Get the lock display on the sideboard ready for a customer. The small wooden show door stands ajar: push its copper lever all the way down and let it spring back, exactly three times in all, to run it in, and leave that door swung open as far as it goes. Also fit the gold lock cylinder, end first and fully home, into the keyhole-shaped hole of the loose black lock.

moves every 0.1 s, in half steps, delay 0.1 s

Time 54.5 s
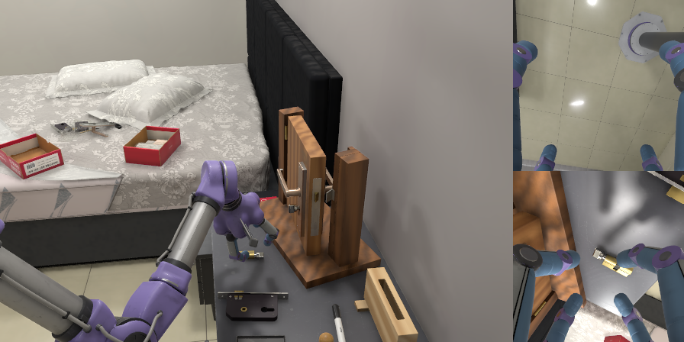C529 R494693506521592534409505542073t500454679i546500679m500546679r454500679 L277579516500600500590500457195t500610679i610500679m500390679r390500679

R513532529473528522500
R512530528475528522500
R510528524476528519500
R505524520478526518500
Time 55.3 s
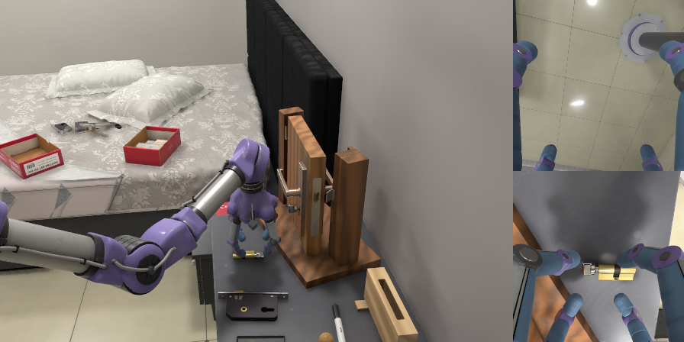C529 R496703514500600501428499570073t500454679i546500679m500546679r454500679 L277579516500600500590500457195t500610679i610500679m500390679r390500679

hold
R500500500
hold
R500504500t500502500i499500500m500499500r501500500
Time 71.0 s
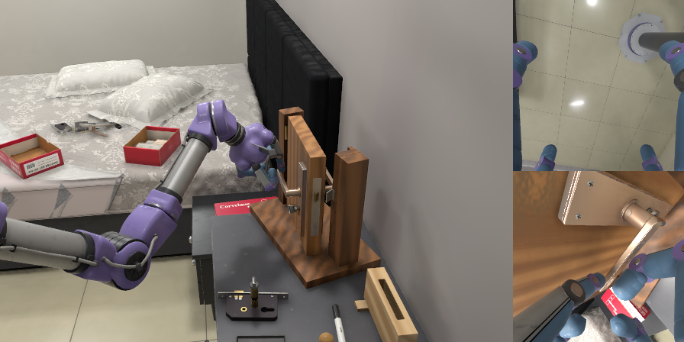C529 R514658540561570537421558520015t500500679i534500632m500534632r465500632 L277579516500600500591500457195t500610679i610500679m500390679r390500679

hold
hold
R501514502502500499500
R501530502
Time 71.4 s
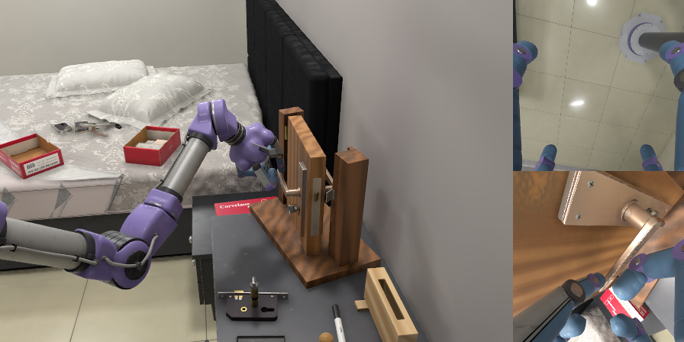C529 R514659540561571536421558519015t500500679i534500632m500534632r465500632 L277579516500600500591500457195t500610679i610500679m500390679r390500679

R499548498
R500560496
R503566487
R504562482t500502499
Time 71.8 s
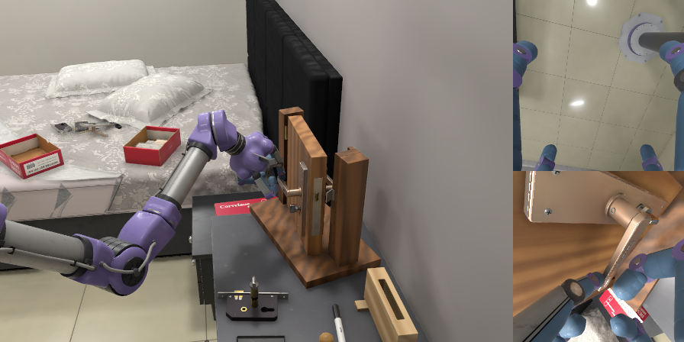C529 R514668540561570537421558520017t500498680i534500632m500534632r465500632 L277579516500600500591500457195t500610679i610500679m500390679r390500679

R503552480t500503499
R502540481
R503526487t500505498
Rt500504498
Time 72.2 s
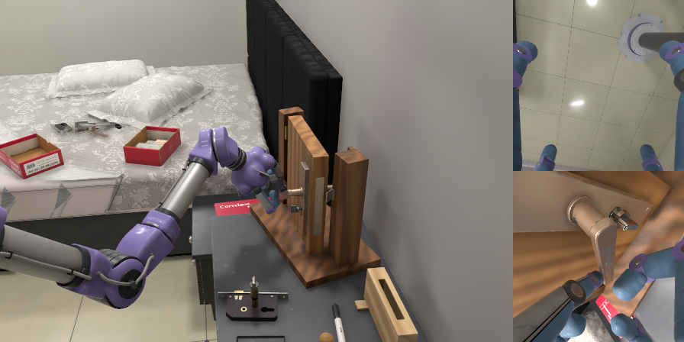C529 R515674538561569538421558520018t500496681i534500632m500534632r465500632 L277579515500600500591500457195t500610679i610500679m500390679r390500679

Rt500506497
R501520493t500506496
R501518493
R499502503t500507496
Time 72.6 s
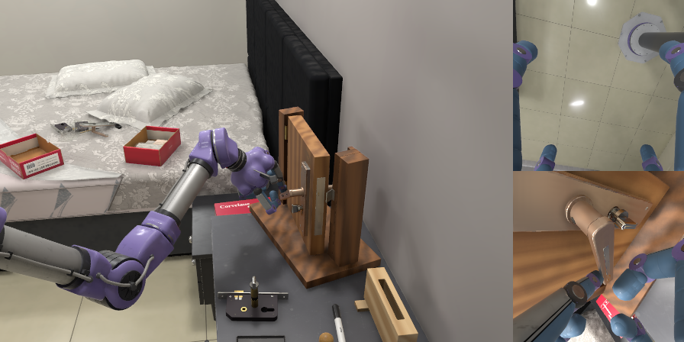C529 R515674538561569538421559520018t500497681i534500632m500534632r465500632 L277579516500600500590500457195t500610679i610500679m500390679r390500679

R498482510t500507496
R496458515
R497446513t500505497
R498444505
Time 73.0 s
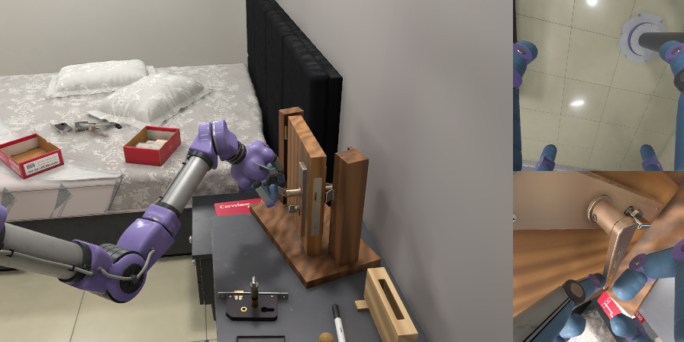C529 R514667540561570537421558520014t500501678i534500632m500534632r465500632 L277579516500600500591500457195t500610679i610500679m500390679r390500679

R500452500
R501484497t500502499
R502520499t500499500
R501544497t500497502
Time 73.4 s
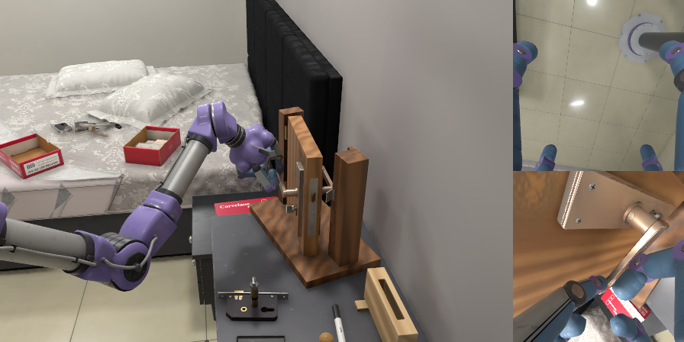C529 R514660540561570537421558520010t500504676i534500632m500534632r465500632 L277579516500600500591500457195t500610679i610500679m500390679r390500679

R500560496t500496502
R504566489
R503562483t500499501
R502550481
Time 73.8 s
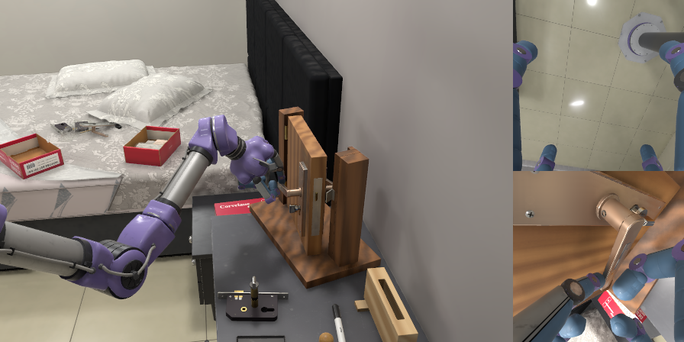C529 R515671539561570537421558520017t500498679i534500632m500534632r465500632 L277579515500600500591500457195t500610679i610500679m500390679r390500679

R503540483
Rt500504498
R502518495
R500502504t500506497
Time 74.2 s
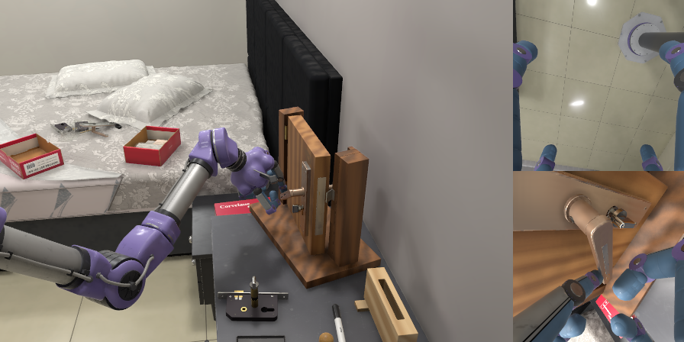C529 R515674537561569538421559520020t500495681i534500632m500534632r465500632 L277579515500600500591500458195t500610679i610500679m500390679r390500679

R497482513t500507496
R496460515t500508496
R497446513t500507496
R499444507t500506497
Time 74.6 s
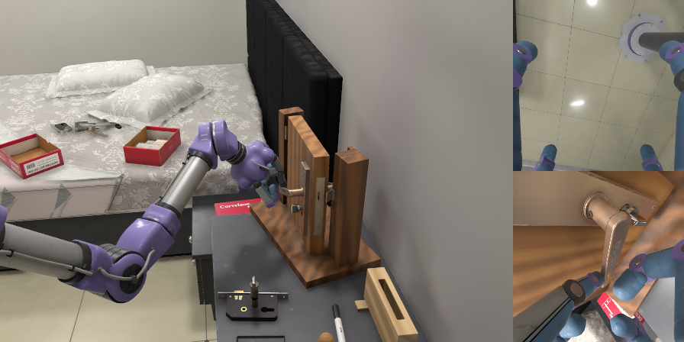C529 R515667540561570537421558520015t500500679i534500632m500534632r465500632 L277579516500600500590500457195t500610679i610500679m500390679r390500679

R501450502
R500484500
R500520500t500500499
R499544498t500499501
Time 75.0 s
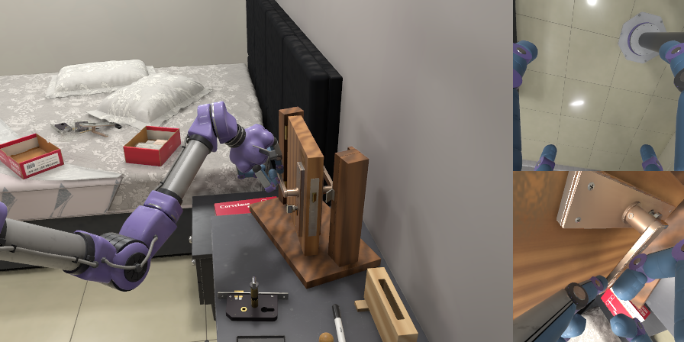C529 R514660540561570537421558520011t500504677i534500632m500534632r465500632 L277579516500600500591500457195t500610679i610500679m500390679r390500679

R500560496t500497502
R504564489t500497502
R504562482t500501499
R504550482t500501499
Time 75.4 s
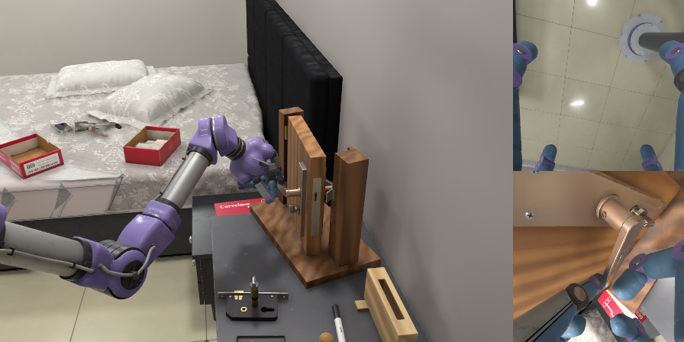C529 R515671539561570537421558520016t500499680i534500632m500534632r465500632 L277579515500600500591500457195t500610679i610500679m500390679r390500679

R504538485t500501499
R502526490t500502498
R501518493t500503498
R499502503
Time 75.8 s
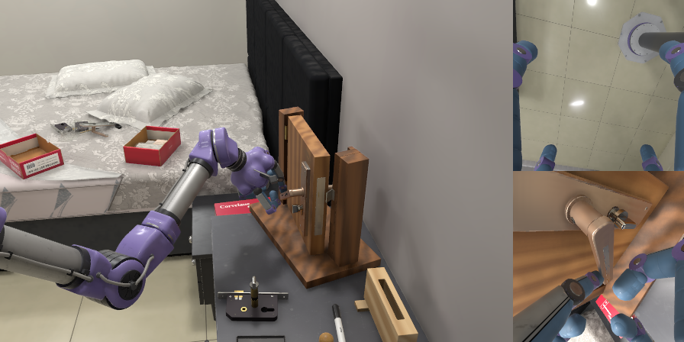C529 R515674537561569538421558520020t500495681i534500632m500534632r465500632 L277579515500600500591500458195t500610679i610500679m500390679r390500679

R497480513t500504498
R497458517t500505498
R497446513t500505497
R498444505t500506497
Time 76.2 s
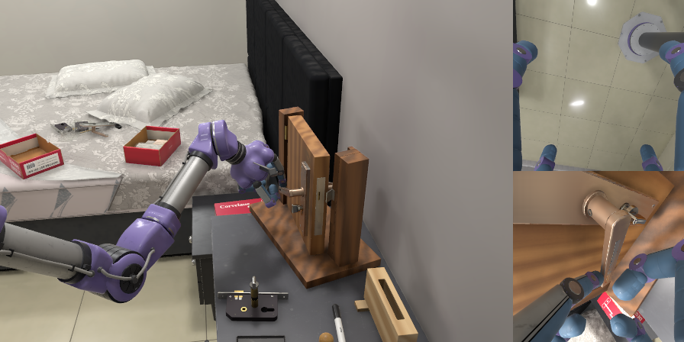C529 R515667540561570537421558520018t500497680i534500632m500534632r465500632 L277579516500600500590500457195t500610679i610500679m500390679r390500679

R501448502t500506497
R500468500t500505497
hold
Rt500498501
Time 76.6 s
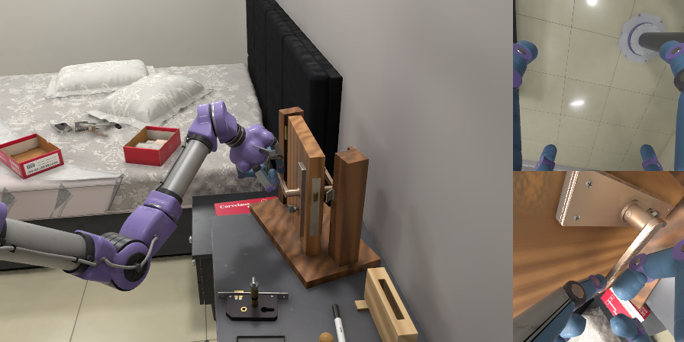C529 R514659540561571536421558519011t500503677i534500632m500534632r465500632 L277579516500600500591500457195t500610679i610500679m500390679r390500679

Rt500497502
Rt500497502
hold
R500496500501500502500
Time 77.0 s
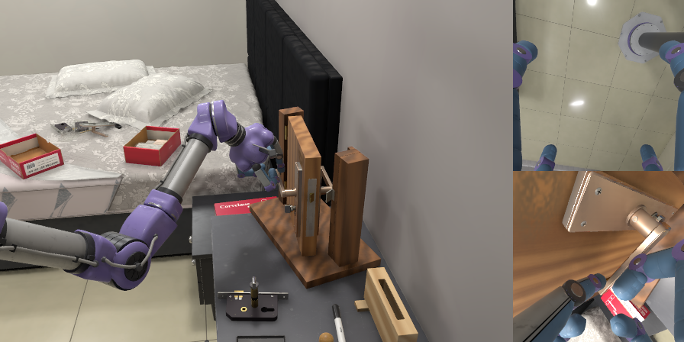C529 R514659540561571536421558519014t500500678i534500632m500534632r465500632 L277579516500600500591500458195t500610679i610500679m500390679r390500679

R495478498504496507500
R489456496508490512500
R487434496511484517500
R484422495512480523500
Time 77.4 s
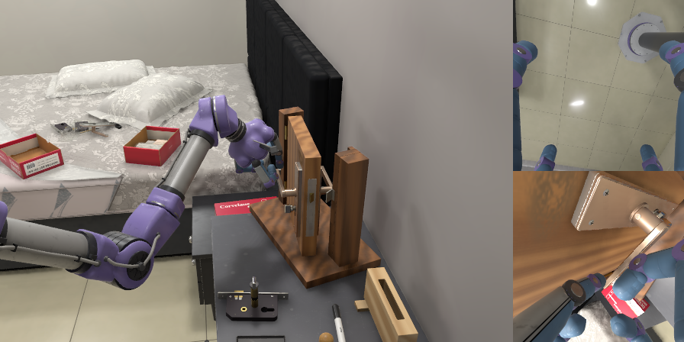C529 R512652540555572542417553518014t500500678i534500632m500534632r465500632 L277579516500600500591500457195t500610679i610500679m500390679r390500679

R488414495513478525500
R495414494513478525500
R508412494514478527500
R521412496514478527500
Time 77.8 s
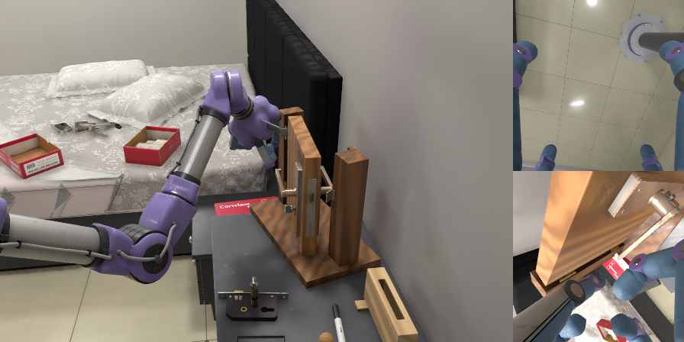C529 R510635540534575556407536509014t500500678i534500632m500534632r465500632 L277579516500600500591500457195t500610679i610500679m500390679r390500679

R536412495513478525500
R547412496513480525500
R555414494514480524500
R555418494514480522500
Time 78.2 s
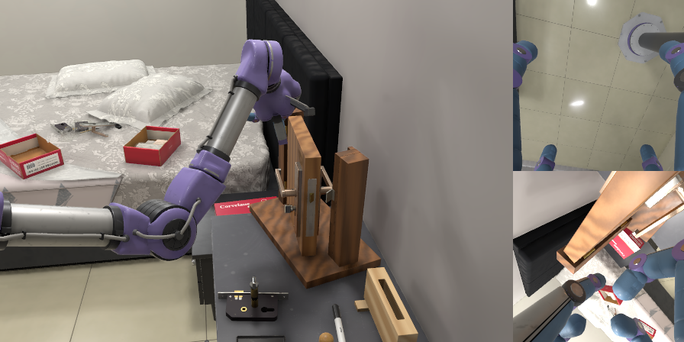C529 R517616539511574567402518496014t500500678i534500632m500534632r465500632 L277579516500600500591500457195t500610679i610500679m500390679r390500679

R547430496512484519500
R537446497509488513500
R520472499
R508490498503500501500
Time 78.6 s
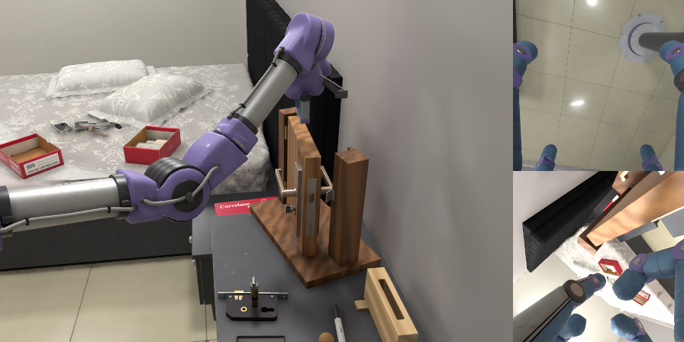C529 R526602538494569572401506486014t500500678i534500632m500534632r465500632 L277579516500600500590500457195t500610679i610500679m500390679r390500679

hold
hold
Rt500499501i500500501m500500501r500500501
Rt500484507i504500513m500504513r496500513
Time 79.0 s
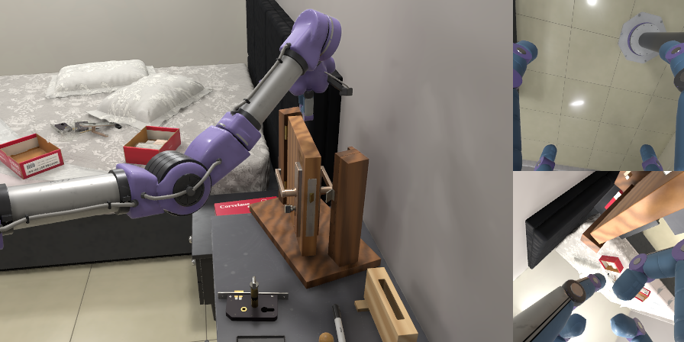C529 R526602538494568573401506486015t500500679i534500632m500534632r465500632 L277579516500600500591500457195t500610679i610500679m500390679r390500679

Rt500454512i524500537m500524537r476500537
Rt500417507i555500545m500555545r445500545
Rt500417497i568500531m500569531r432500531
Rt500437488i551500510
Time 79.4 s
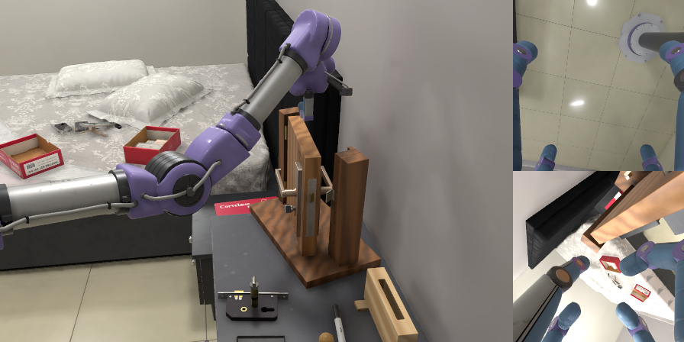C529 R526602538494568573401506486115t500437691i571500676m500571676r429500676 L277579516500600500591500457195t500610679i610500679m500390679r390500679

Rm500524499
Rt500487494i508500498m500508498r492500498
Rm500503499
hold
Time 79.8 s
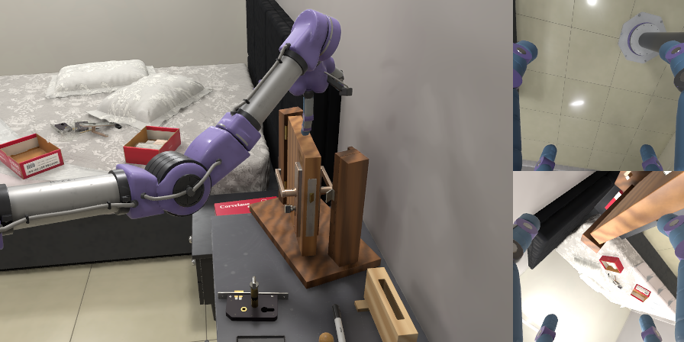C529 R526602538494568573401506486196t500391679i608500679m500609679r392500679 L277579516500600500591500457195t500610679i610500679m500390679r390500679

Ri501500500
R505502502
R528504506498500501500
R552508510t500502501i498500501m500499501r501500501
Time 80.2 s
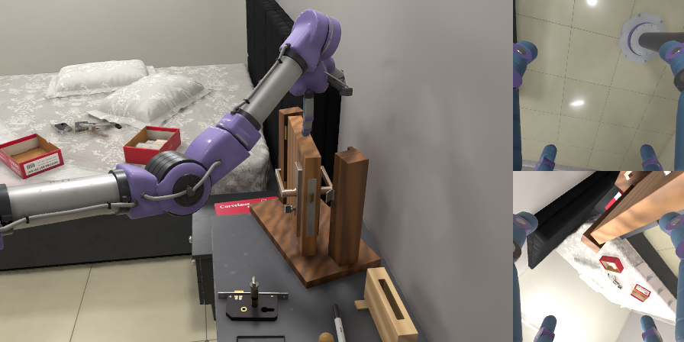C529 R527602539494568573401506486196t500390679i610500679m500610679r390500679 L277579515500600500591500457195t500610679i610500679m500390679r390500679

R552516510500498500500t500505502i493500502m500494502r507500502
R543526510499496498500t500501500i499500500m500499500r501500500
R533536508501498497500t500506502i491500503m500491503r509500503
R521546507t500502499i499500499m500498499r502500499
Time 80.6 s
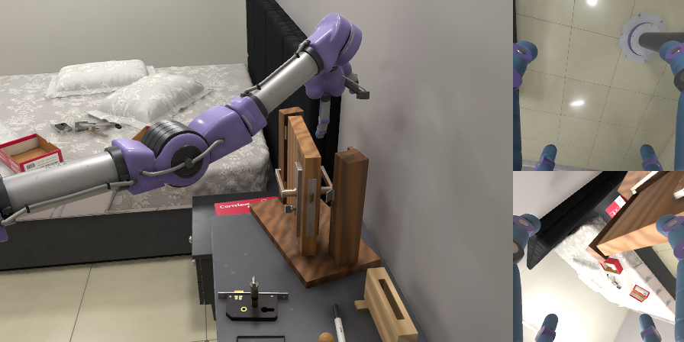C529 R537606540492569572402505483194t500393680i606500680m500607680r394500680 L277579516500600500591500457195t500610679i610500679m500390679r390500679

R513550500t500503499i498500499
R504546498i500500498m500501498r500500498
R492534493t500503500i498500499m500499499r502500499
R480520488t500502501i497500501m500498501r503500501
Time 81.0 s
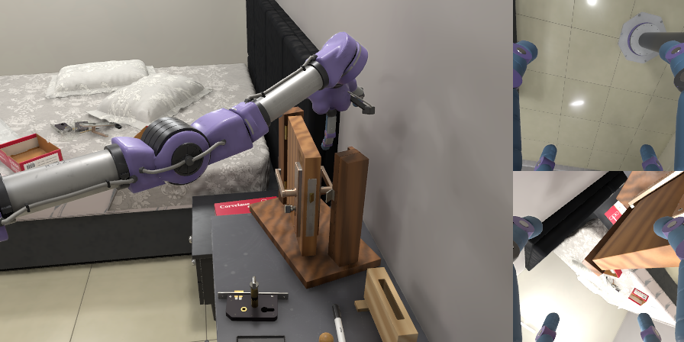C529 R539616540493568573401506484187t500397679i602500679m500603679r398500679 L277579516500600500591500457195t500610679i610500679m500390679r390500679

R475512486498502501500t500509502i487500503m500487503r513500503
R473508487498504501500t500504500i496500500m500497500r504500500
R467504488498506501500t500502499
R455504487496508502500t500499499i501501498m500502498r498500498
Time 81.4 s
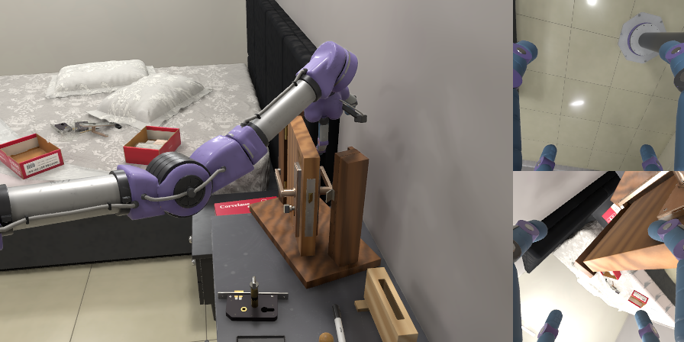C529 R534619538495569572401507487173t500404680i594499681m500596681r406500681 L277579516500600500591500457195t500610679i610500679m500390679r390500679

R443506489496512500500t500501500i499501499m500499499r501500499
R430508490494514501500t500504499i497501499m500498499r503500499
R424508496494516501500t500505499i497501499m500497499r503500499
R425506502494516501500i497501500m500497500r503500500
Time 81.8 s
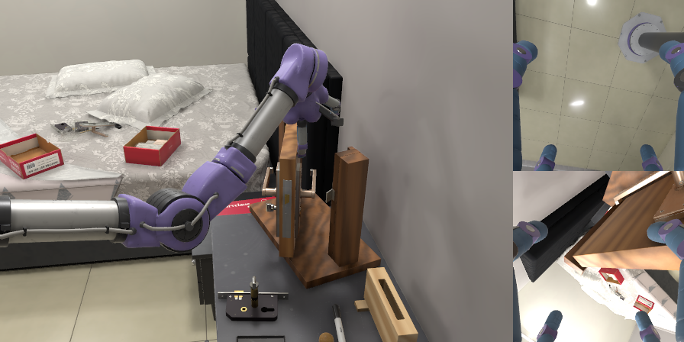C529 R521620535502572570400507497171t500406679i593500679m500596679r407500679 L277579516500600500591500457195t500610679i610500679m500390679r390500679

R425506511493516504500t500503500i497500500m500496500r503500500
R426506517493516504500t500502500i497500500m500495500r504500500
R429506523492516502500t500503500i496500500r504500500
R435504526494514501500t500503500i496500500m500495500r504500500
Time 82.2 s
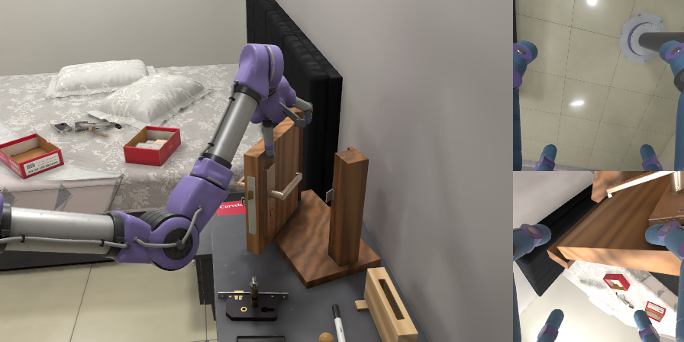C529 R505621537511575566401506510162t500409679i589500679m500591679r411500679 L277579516500600500591500457195t500610679i610500679m500390679r390500679

R445504528495514503500t500498500i496500500m500495500r504500500
R453506526495512503500t500503501i493500501m500493501r507500501
R459504525496510500500t500511501i483500501m500484501r517500501
R467506523496508500500t500505500i497500500m500496500r504500500
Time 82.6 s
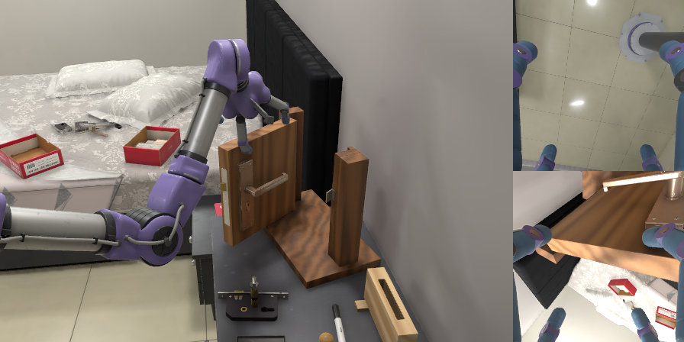C529 R493623543516577561402505520153t500412679i583500679m500585679r416500679 L277579516500600500590500457195t500610679i610500679m500390679r390500679

R474504520496506502500t500502499i500500499m500499499r500500499
R480504514498506501500t500500499i503500499m500502499r497500499
R483504511498504501500t500503500m500499500
R486504507498504501500t500502500i498500500r502500500
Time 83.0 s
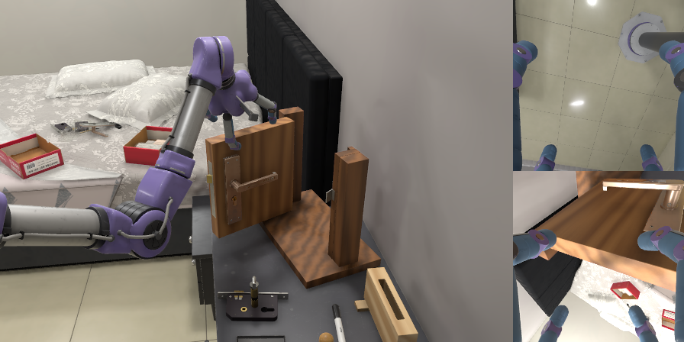C529 R488624547519579559403505525143t500417678i579500679m500580679r421500679 L277579516500600500591500457195t500610679i610500679m500390679r390500679

R489504505t500508500i488500500m500488500r512500500
R495504503t500505500i497500500m500497500r503500500
R496502502t500510500i488500500m500488499r512500500
Rt500501500i501500500m500503500r496500500
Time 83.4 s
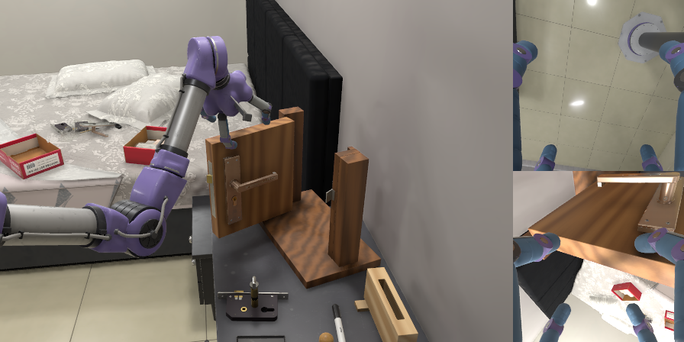C529 R486624548520579558404505526130t500424679i575499679m500573679r427500679 L277579515500600500591500457195t500610679i610500679m500390679r390500679

R498500501500502500500t500499500i502501500
hold
Rt500501500i501502500m500499500r501500500
R509500487501504502500t500512500i500501500m500488500r512500500
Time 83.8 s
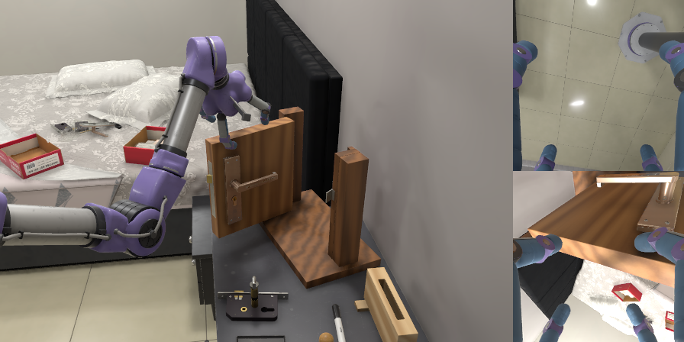C529 R486624548520579558404505526131t500425679i576499679m500575679r425500679 L277579516500600500591500458195t500610679i610500679m500390679r390500679

R522498464498510505500
R535500437497518508500t500512500m500488500r512500500
R541506417497526513500t500512500m500488500r512500500
R537514405496532515500t500512500m500488500r512500500
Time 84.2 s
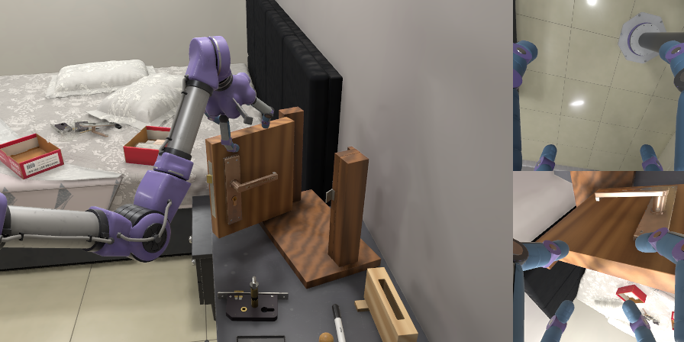C529 R491625538522581555407501536105t500438679i576500679m500562679r437500679 L277579516500600500591500457195t500610679i610500679m500390679r390500679

R529520402495534516500t500512500m500487500r512500500
R525524402495534516500t500512500m500487500r512500500
R525524402495534516500t500512500m500487500r512500500
R523526403495534516500t500507500m500493500r512500500
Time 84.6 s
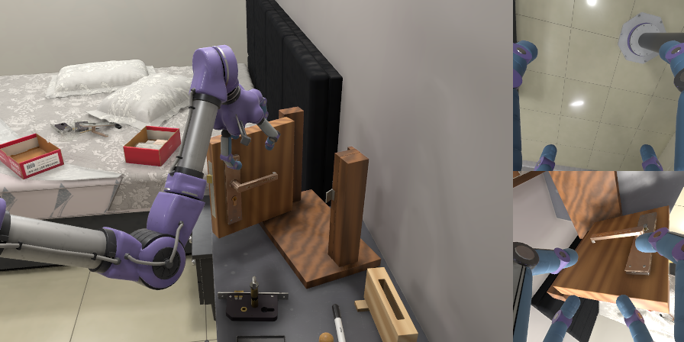C529 R497629517526584547419492558073t500454679i576500679m500547679r452500679 L277579516500600500591500458195t500610679i610500679m500390679r390500679

R522528406494532519500t500505498i487500499m500491497r509500497
R518536412494532519500t500503500i494500500m500496500r504500500
R514546417495534516500i488500500
R506558428495534516500i488500500m500500501
